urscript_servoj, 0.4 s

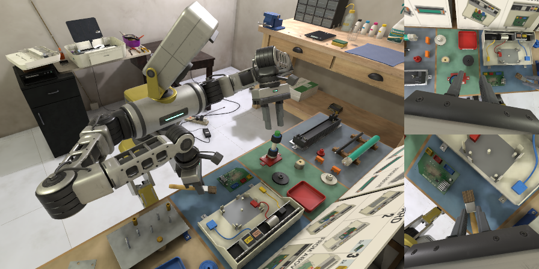R joints 102 39 -84 126 -81 81 36, 343 -60 895, 13 24 -96, 79 -61 -5, 21. L joints 123 62 -79 123 -76 96 50, 377 211 1038, 45 -12 -88, -26 -97 0, 36. Torso joints 256. Base. Camera 741 -373 1503, -61 49 -62, 61 79 1
servoj([1.7803, 0.6858, -1.4648, 2.1987, -1.4189, 1.4195, 0.6252]) # right
rq_move(207) # right
servoj([2.1463, 1.0834, -1.3818, 2.1453, -1.3196, 1.6705, 0.8656]) # left
rq_move(172) # left
set_torso([0.256])
set_base([0.000, 0.000, 0.0000])

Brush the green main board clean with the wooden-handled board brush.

servoj([1.8576, 0.4080, -1.4874, 1.9736, -1.2240, 1.5467, 1.0198]) # right
rq_move(255) # right
set_base([0.000, 0.000, -0.0001])
